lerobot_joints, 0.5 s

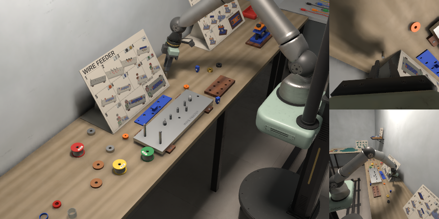R joints 8 44 22 91 -11 36 -29, 643 111 73, 17 17 -97, -71 71 0, 26. Torso joints 501. Base. Camera -333 1532 1201, 44 -64 -63, -82 -57 0
{"j1.pos": 7.7, "j2.pos": 43.8, "j3.pos": 21.9, "j4.pos": 91.4, "j5.pos": -11.3, "j6.pos": 36.3, "j7.pos": -29.4, "grip.pos": 23, "t1.pos": 500.6, "forward.pos": 0.0, "left.pos": 0.0, "turn_left.pos": 0.0}

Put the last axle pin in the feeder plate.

{"j1.pos": 7.1, "j2.pos": 46.5, "j3.pos": 21.0, "j4.pos": 90.9, "j5.pos": -12.0, "j6.pos": 34.1, "j7.pos": -29.3, "grip.pos": 23, "t1.pos": 500.6, "forward.pos": 0.0, "left.pos": 0.0, "turn_left.pos": 0.0}
